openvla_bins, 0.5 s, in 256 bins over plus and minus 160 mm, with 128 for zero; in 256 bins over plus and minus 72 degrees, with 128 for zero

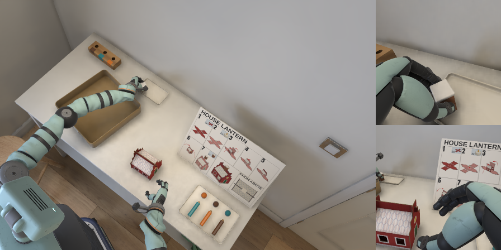R -137 250 1373, -46 -19 87, 74 -63 25, 46, tips 13 10 104, 18 68 105, 3 69 105. L -225 -196 1749, 43 22 88, 34 86 -38, 19, tips 13 -23 104, 17 -54 105, 3 -55 105. Base. Camera 1549, 7 -42 -91

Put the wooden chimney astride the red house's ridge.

128 128 128 128 128 128 145 128 128 128 128 128 128 128 128 128 129 123 118 128 128 128 12 128 128 128 128 129 128 128 128 128 128 128 128
